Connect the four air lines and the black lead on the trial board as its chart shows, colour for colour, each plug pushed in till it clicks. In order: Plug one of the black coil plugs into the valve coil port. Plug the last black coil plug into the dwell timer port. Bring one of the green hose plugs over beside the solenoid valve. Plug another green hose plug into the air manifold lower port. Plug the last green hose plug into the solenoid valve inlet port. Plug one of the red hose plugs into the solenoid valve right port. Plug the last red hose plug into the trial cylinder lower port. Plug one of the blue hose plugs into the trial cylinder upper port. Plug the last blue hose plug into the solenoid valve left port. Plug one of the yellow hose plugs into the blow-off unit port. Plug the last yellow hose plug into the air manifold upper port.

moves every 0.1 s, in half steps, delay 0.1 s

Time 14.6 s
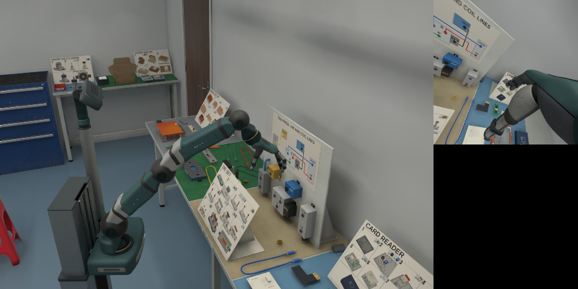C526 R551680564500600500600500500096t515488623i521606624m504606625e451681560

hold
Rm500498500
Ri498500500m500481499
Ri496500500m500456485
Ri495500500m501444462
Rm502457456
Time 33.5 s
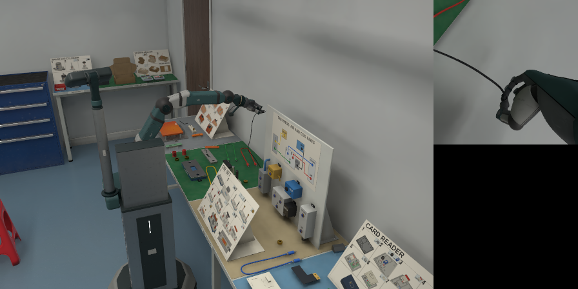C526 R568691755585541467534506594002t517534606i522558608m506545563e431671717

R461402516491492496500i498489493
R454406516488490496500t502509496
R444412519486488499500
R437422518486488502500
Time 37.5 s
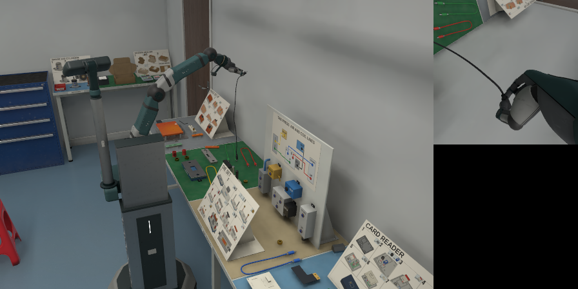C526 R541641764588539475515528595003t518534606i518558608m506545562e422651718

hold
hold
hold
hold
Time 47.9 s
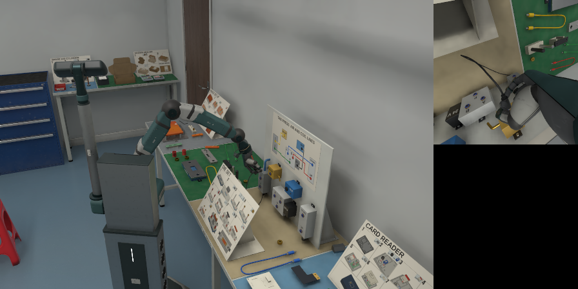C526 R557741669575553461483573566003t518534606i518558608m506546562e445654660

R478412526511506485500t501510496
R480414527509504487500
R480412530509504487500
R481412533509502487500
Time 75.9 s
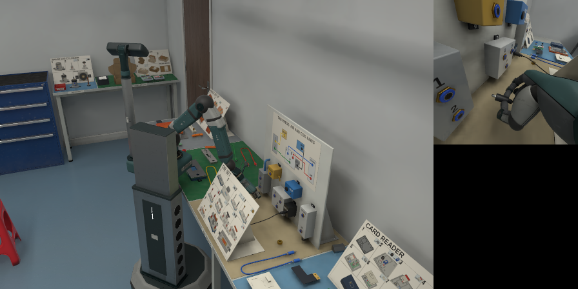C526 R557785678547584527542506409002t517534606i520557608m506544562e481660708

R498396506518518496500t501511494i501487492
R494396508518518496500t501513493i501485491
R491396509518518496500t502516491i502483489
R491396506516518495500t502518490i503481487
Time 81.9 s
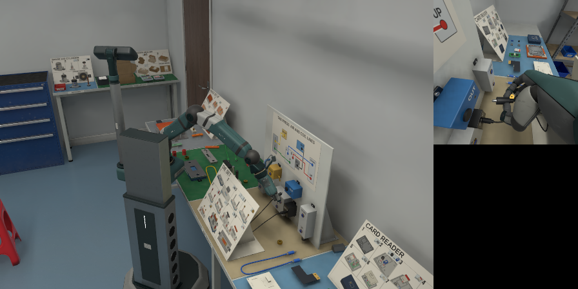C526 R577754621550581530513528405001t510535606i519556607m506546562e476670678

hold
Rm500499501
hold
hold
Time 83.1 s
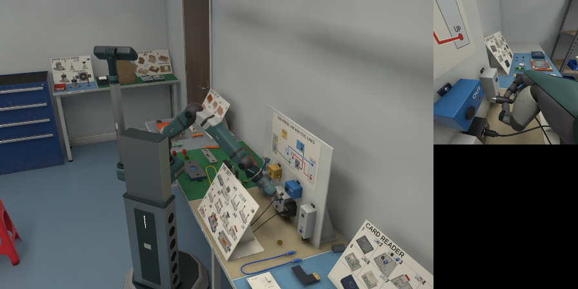C526 R579753621569571516522502402002t513534607i519557607m506545562e474667680

R519500509479494477500
R525500510483494480500
R523500509488496486500i502488493
R519500509493496492500t502510495
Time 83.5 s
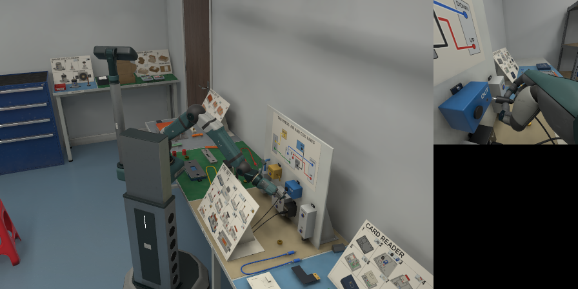C526 R584753622577562511525486404002t513534607i519557607m506545562e477670680

R511500505i502489493
Ri496494497
Rt504509495i494497498
hold
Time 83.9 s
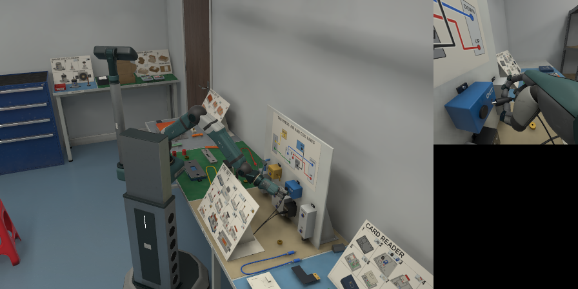C526 R585753623578562511525485404001t511535606i521557608m506545562e478671680

Ri500490494
Rt504508496i502487492
hold
Rt503508496i499489493
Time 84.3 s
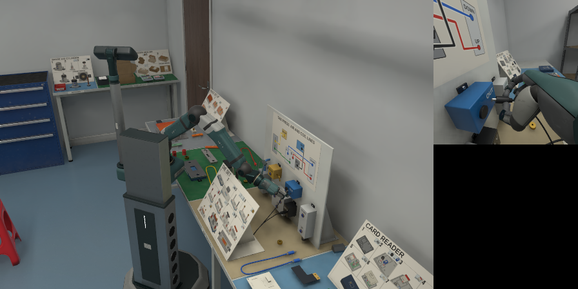C526 R585753623578562511525485404002t513534606i519557608m506545562e478671680

hold
Ri503488493
hold
R501502498502500504500
R503504500503498510500
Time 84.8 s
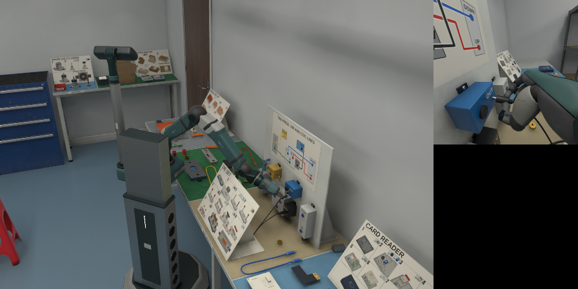C526 R585753623577562511525486404002t513534606i518557608m506545562e478671680

R503504500503498512500
R503504500503498512500
R504502501503498510500
R506500502
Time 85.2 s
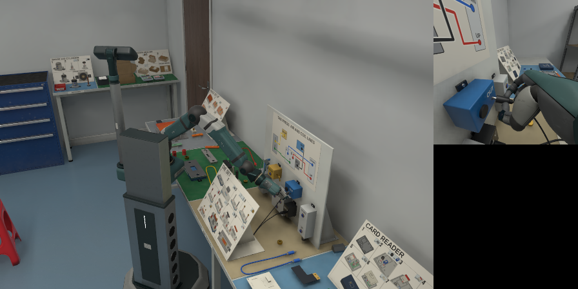C526 R586754623572568514528490404002t513534606i519557608m506545562e478671680

R505500504502500501500
R503500502
R504500501502500501500
R506500502503500502500
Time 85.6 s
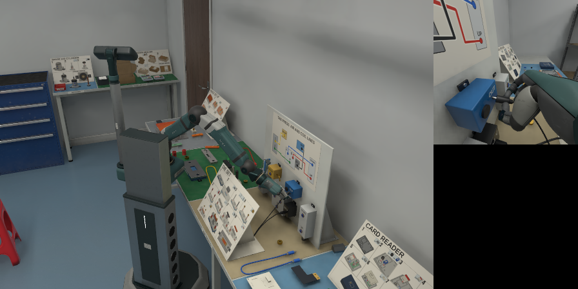C526 R587754623571569515528491404002t513534606i519557608m506545562e479671680

R506498505t503510495i503487492
R505498504t503513494i503485490
Rt504515492i504483488
Rt504517491i504481487
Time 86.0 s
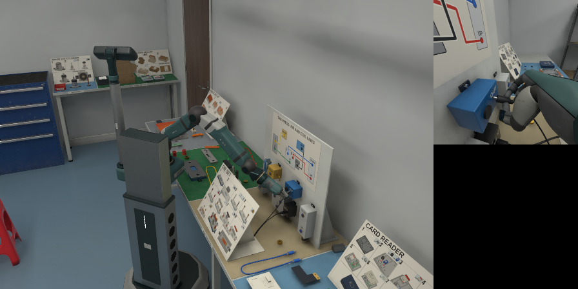C526 R587754624571569515528493404002t512534606i519557607m506545562e479671680

Rt505519489i504479485
Rt506520488i505478483
R503498500i504479484
R503498500t507520489
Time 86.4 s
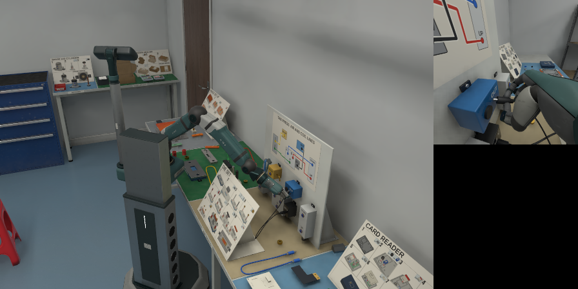C526 R588754624571569516528493404000t510535605i519556607m506545562e479671680

R503496500
hold
hold
R502500497
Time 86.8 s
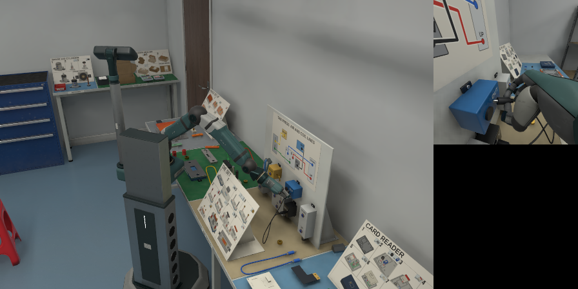C526 R588753624571569516528493404000t509536605i519556607m506545562e479671680

hold
R501500498
hold
hold
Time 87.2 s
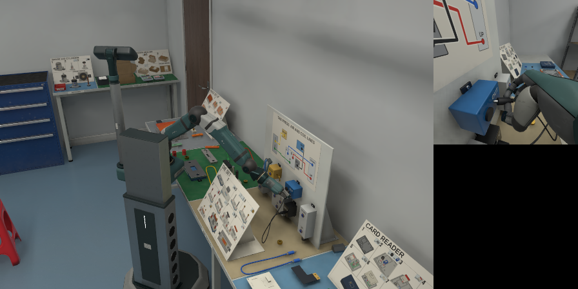C526 R588753624571569516528493404000t509536605i519556607m506545562e479671680

hold
hold
hold
hold
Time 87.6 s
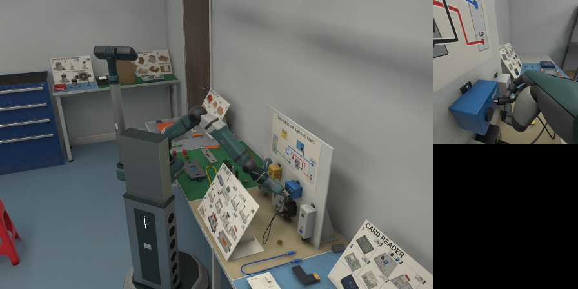C526 R588753624571569516528493404000t509536605i519556607m506545562e479671680

hold
hold
R494502495500502500500
R486502492
R481502491500502500500t509517491i504481485
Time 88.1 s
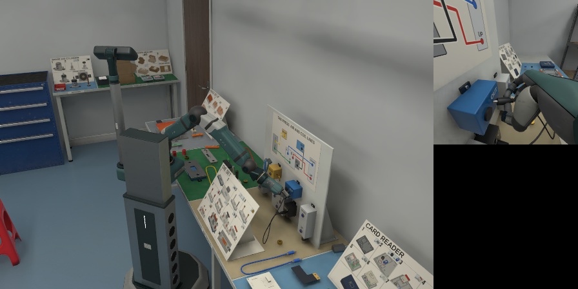C526 R587754623571569515527493404000t509536605i519556607m506545562e478671680

R481500491500502500500t508514494i503483488
R489500495500502500500t507509497i502487491m500501499
Rt506507498i502489493
Rt506508497
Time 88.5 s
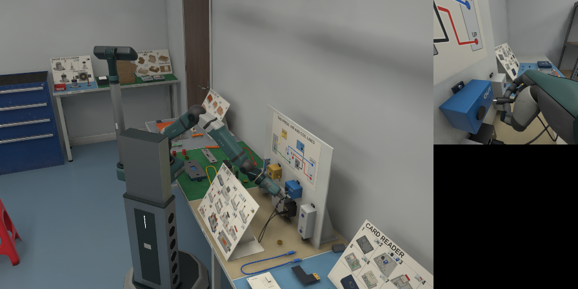C526 R585754622571569514526493404002t511534607i519556607m506546561e477670680

Rt505509496m500500501
hold
hold
hold
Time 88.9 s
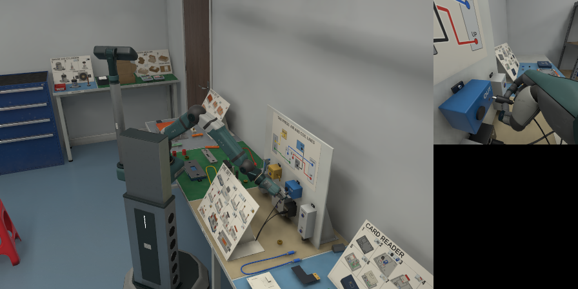C526 R585754622571569514526493404003t513533607i519556607m506546562e477670680

hold
R500500500505500506500
R500500500512502514500
R500500500516502519500
R499500502519502521500t502510494
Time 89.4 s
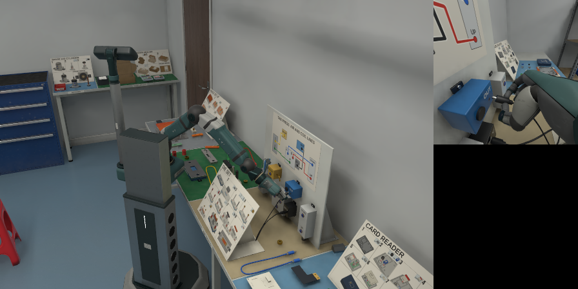C526 R585754622567572518526500403003t513533607i519556607m506546562e477670680

R500500503521504525500
R500500503521504525500t502512494i502488492
R500500500521504525500t503514493i503486490
R500502500520504527500t503510495i502489494
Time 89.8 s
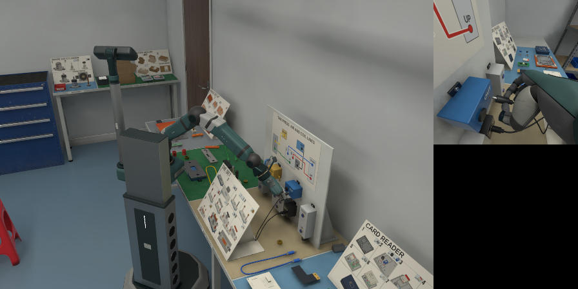C526 R584755623554580528521519404002t512534607i520556607m506546562e480673679

R500502500518504526500i500490494
R500502500518504526500
R500500500518504526500i502489493
R502500501516504522500
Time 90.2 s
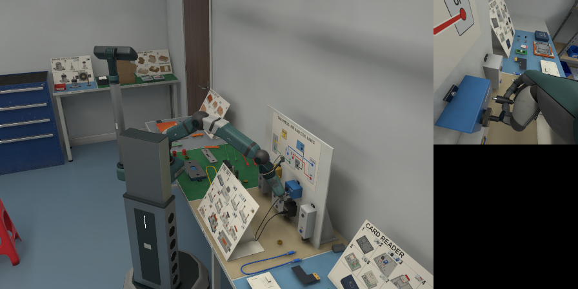C526 R584755623539584538513536408003t512534607i519556607m506546562e485681676

R502502501514504518500t503512494i501488492
R502502501509502514500t504510495i496494497
hold
Ri500491494
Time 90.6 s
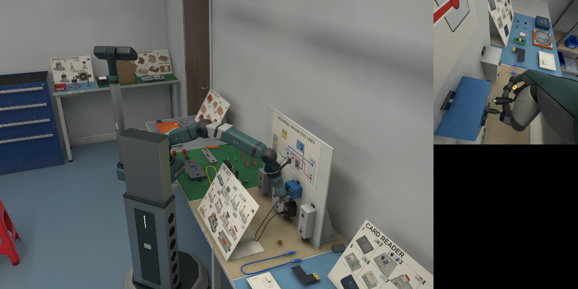C526 R584755624530584545506546411002t511534607i520556607m506546562e488688673

R499498502500500500500t504509495i501489493
hold
hold
hold
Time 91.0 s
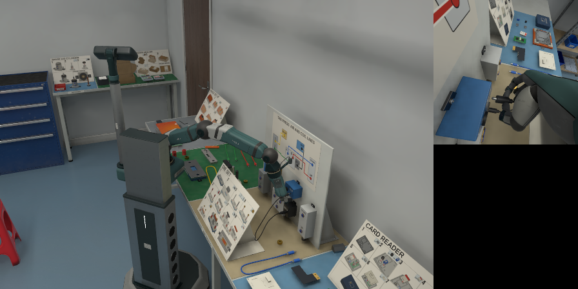C526 R584755624530584545506546411002t512534606i519557607m506546562e488688673

R501502498
R503502500
R504502501
R504500501
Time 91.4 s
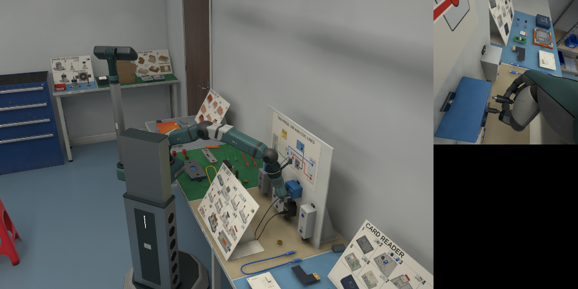C526 R584756624530584545506546411002t513534606i519557607m506546562e489689673

hold
hold
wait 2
R500498503
R503498502
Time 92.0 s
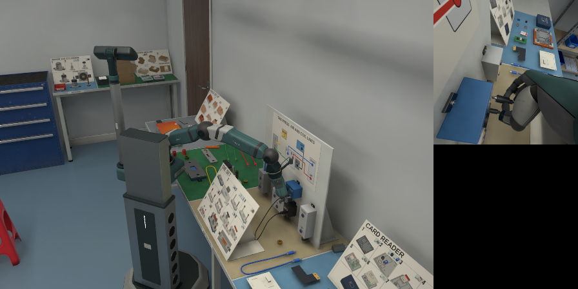C526 R584756624530584545506546411002t513534606i519557607m506546562e489689673

R503498502
R503500502500498500500
R504500501
R506498502
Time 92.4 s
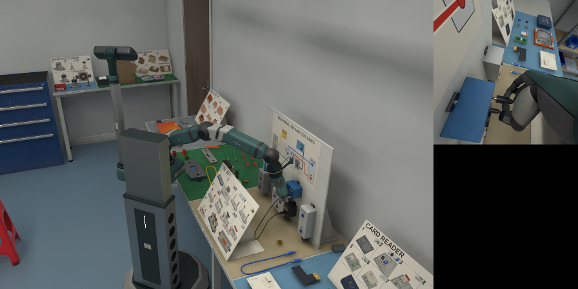C526 R585756624529584545507546411002t512534606i519557607m506546562e489690673

R506498502t504512494i503486491
R505500504t504514493i503484490
Rt505516491i504482488
Rt505518490i504481486
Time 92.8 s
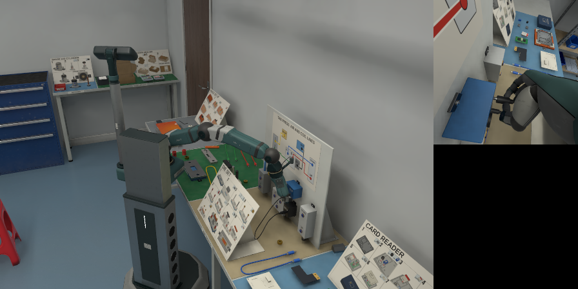C526 R586756624529584546507546411002t511534606i519556607m506546562e490690673

Rt506520488i504479484
Rt506521488
R503496502t506520488
R503494502
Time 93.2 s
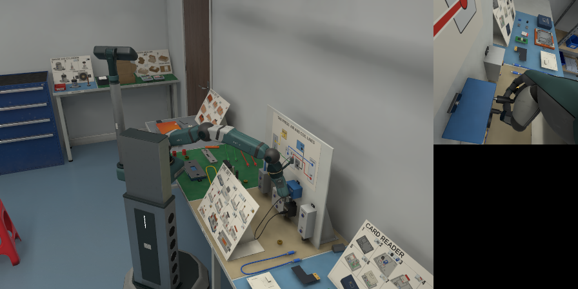C526 R586756624529584546506546411001t511535605i519556607m506546562e490691673

R504492505
R504490505
R506490505
R506490505
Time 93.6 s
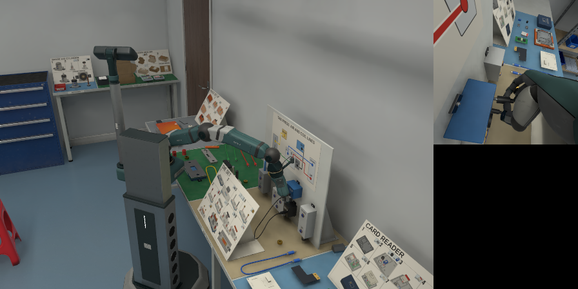C526 R586755624529584546506546411000t510536605i519557607m506546562e490691673

hold
R507494508
hold
R507494508
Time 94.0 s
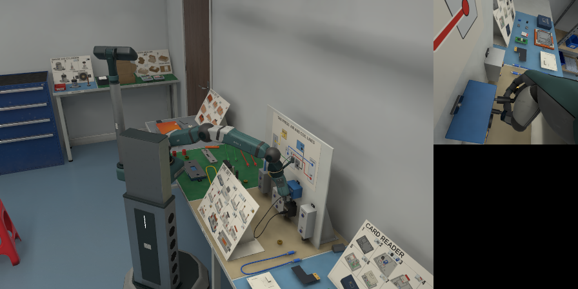C526 R586754624529584546506546412000t510536605i519557607m506546562e490691673

hold
Rt507518490
hold
hold
R504496508
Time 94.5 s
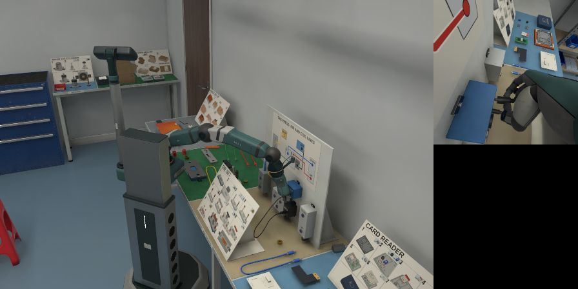C526 R586754624529584546506546412000t510536605i519557607m506546562e490692673

R502496511
R503494512500496500500
R503494512
R506496512
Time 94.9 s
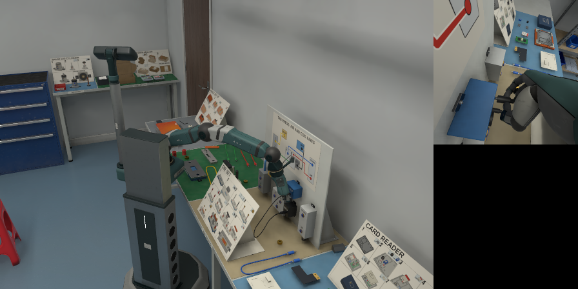C526 R586754625529584546507546412001t511536605i519557607m506546562e490691673

R507496510498498499500
R509494509
R510494510
hold
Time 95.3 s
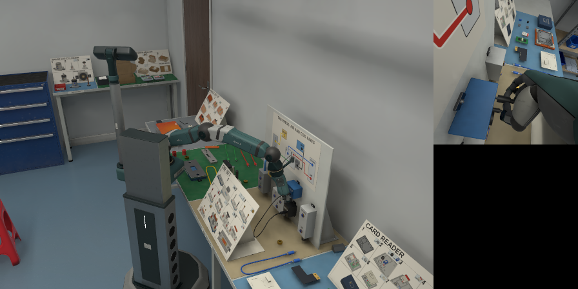C526 R586754625529584546507546412001t511536605i519557607m506546562e490691674

Ri504478483
hold
hold
R510494507
R511494508
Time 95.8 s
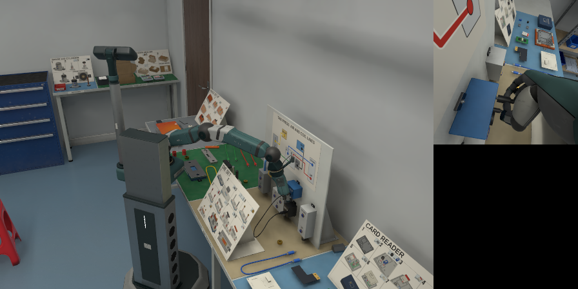C526 R586754625529584546507546412001t511536605i519557607m506546562e490691674

R513494509
R511494508
R510494507
hold
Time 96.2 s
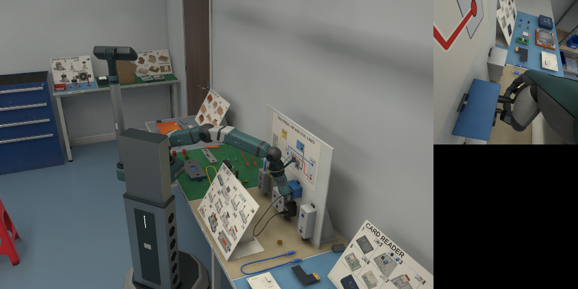C526 R587754626529584546507546412001t511536605i519557607m506546562e491693673

R511492505
Rt509521487i504479486
hold
R509494509498496499500
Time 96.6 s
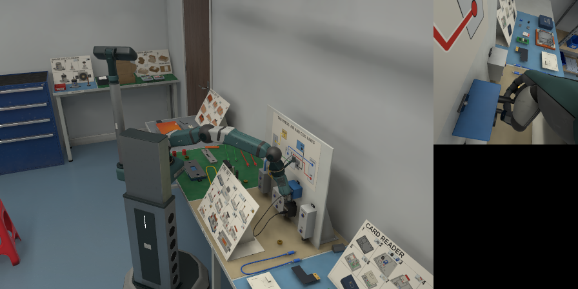C526 R588754626529584546507546412001t511536605i519557607m506546562e491693673

hold
R510494507
R507494508
R504496508
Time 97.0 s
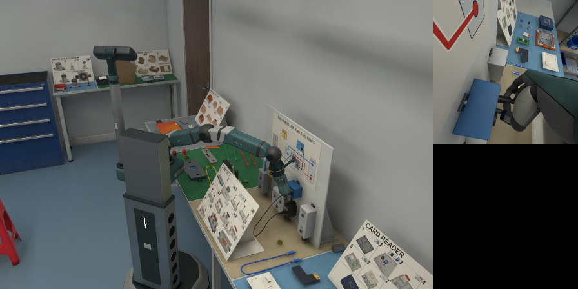C526 R587754626529584546508546412001t511536605i519557608m506546562e491692674

R501496508
R500498507
R500496507500500500500
hold
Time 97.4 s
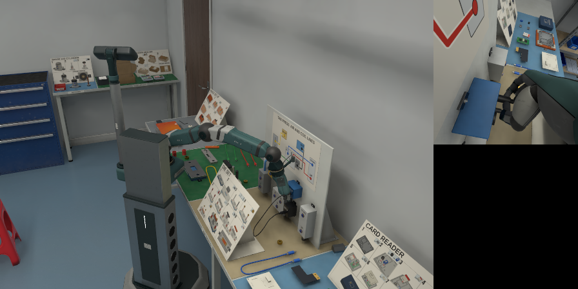C526 R587754626529584546508546412001t512536605i519557608m506546562e491691674

R502496507
hold
R501496506t505516491i503483490
R502498504t502506497i501493497
Rt500499500i500501500
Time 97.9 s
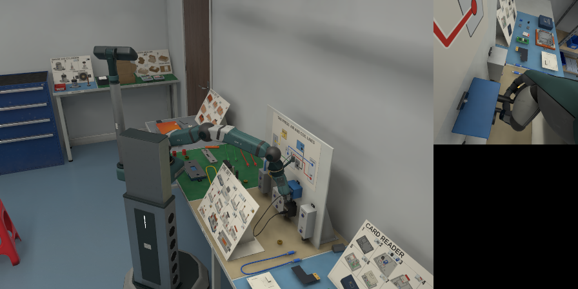C526 R587754626529584546507546412001t512536605i519558608m506546562e491691674

R500500503t500496501i500502500
R498496499t500494501i500503499
R485476487t502490501i499507499m500499505
R469452478497498500500t504494500i499508499m500499506
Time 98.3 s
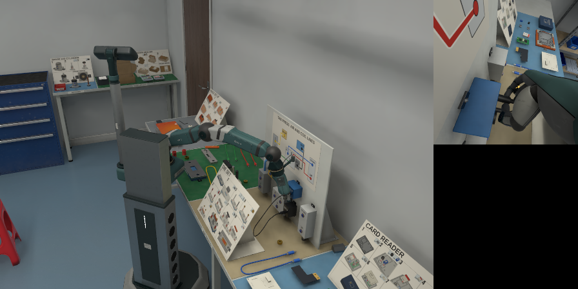C526 R586752625528584546507546411010t512529606i518563608m506545563e490690674

R456438500496486505500t504498500i499506500m500498508
R451436536496472509500t503501500i499501500m500499507
R450446568495462511500
R449460584496458512500m500500503
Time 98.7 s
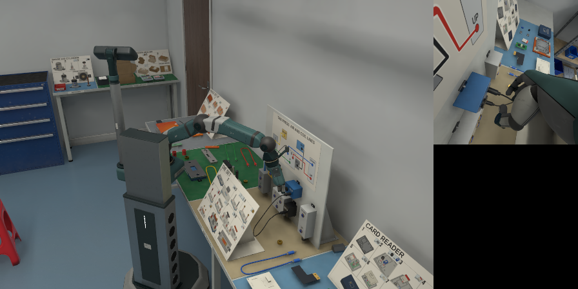C526 R576740631516587547521543412014t517527606i517567607m506543572e482676678

R446470592496458512500m500500502
R444478593496458512500
R446484597497460510500
R448490598499464512500
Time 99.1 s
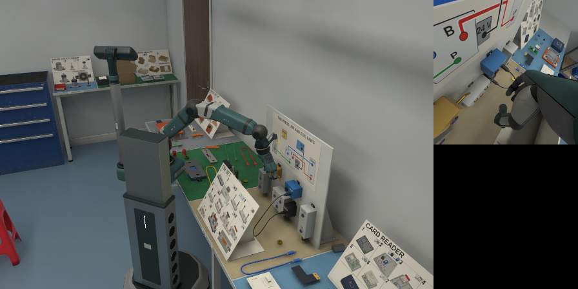C526 R563735651495589545543543421013t517527606i517567607m506543574e472662689

R451500601500466510500
R455506606500466507500
R459512607500470507500
R462516606501474506500
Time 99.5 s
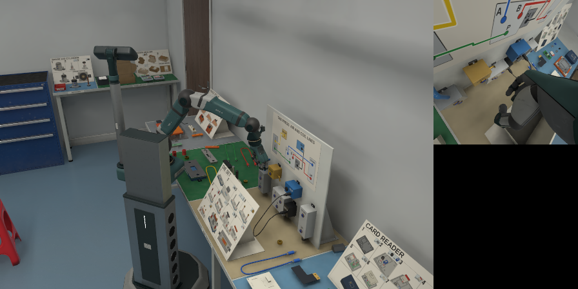C526 R552736672480589541559545433013t517527606i517567607m506543574e463654699

R467522607501476506500
R468526608502478504500
R471528608500482503500
R473530609502484501500
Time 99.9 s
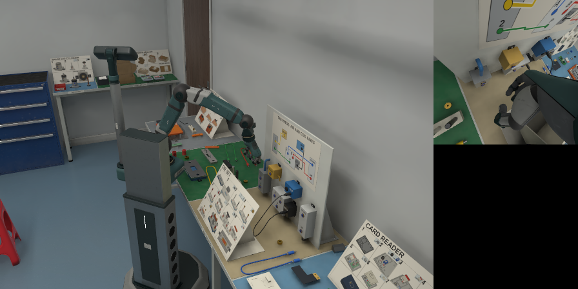C526 R545741695472588538568546443013t517527606i517567607m506543574e457650706

R474532607502486501500
R475534606502486501500
R477538607501486498500
R479542606501484496500
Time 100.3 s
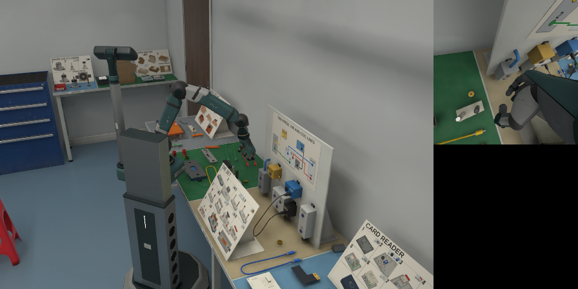C526 R539749717467588536574547452013t517527606i517567607m506543574e454648712

R479544606502482494500
R482544606501482491500
R485546605504482488500
R487546607504480488500
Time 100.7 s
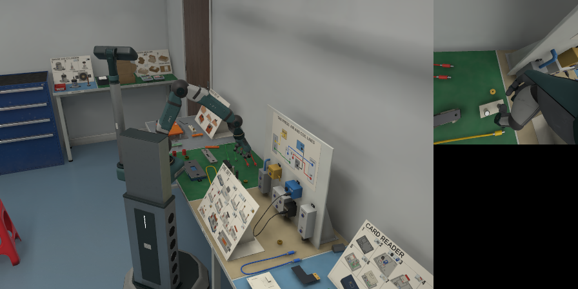C526 R535758738468589532583543463013t517527606i517567607m506543574e455649718

R488546608505480486500
R487548609506478485500
R487548609507478483500
R485546608509478481500
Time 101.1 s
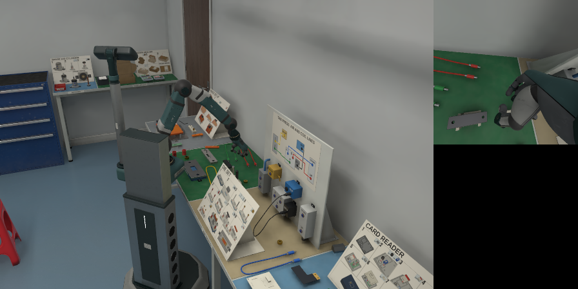C526 R533769760472591530591535479013t517527606i517567607m506543574e459651726

R484544607510478480500
R479544606510476480500
R475544606510476480500
R471544605511476481500
